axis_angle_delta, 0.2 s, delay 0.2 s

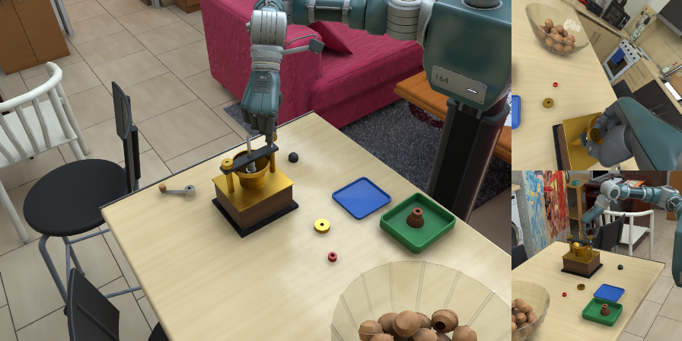R 510 -175 186, -1 0 -100, 80 61 -1, 9, tips 15 30 124, 15 64 125, 6 45 63, -10 42 56, -22 42 51. Camera 1013 424 796, -45 -59 -67, -76 65 -7

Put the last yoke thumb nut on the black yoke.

position: 0.0 0.0 -0.8; gripper: 0.0; thumb: 0.1 0.9 -0.2; index: 0.1 -1.0 -0.3; middle: 0.0 0.0 0.1; ring: 0.0 0.0 0.0; little: 0.0 0.0 0.0
